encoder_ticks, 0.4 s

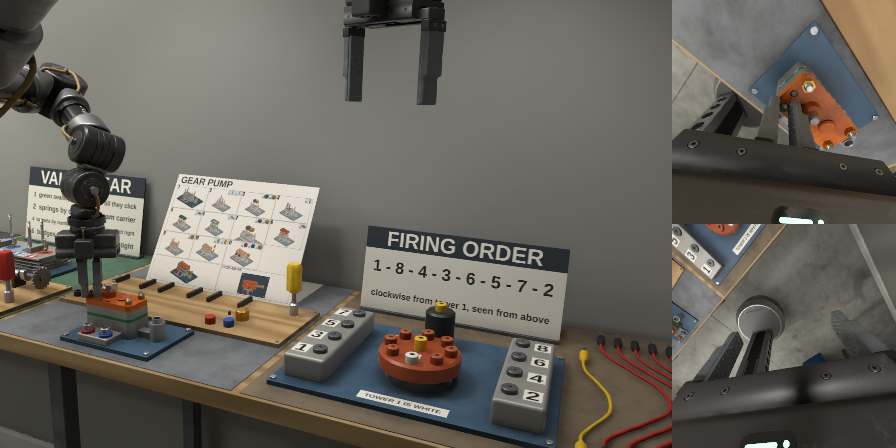R joints -31 146 40 90 -83 46 128, 499 -389 486, 0 0 -100, 0 -100 0, 110. L joints 91 44 -122 133 -65 -21 -124, 349 290 83, 0 0 -100, 88 -47 0, 13. Torso joints 866. Camera 36 -891 484, 60 77 -22, 79 -61 3
1696,3712,2508,3074,1103,2566,3502,110,3079,2548,657,3559,1307,1814,640,13,866

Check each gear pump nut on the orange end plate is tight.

1697,3711,2508,3075,1102,2566,3503,110,3085,2549,659,3565,1303,1819,646,28,866
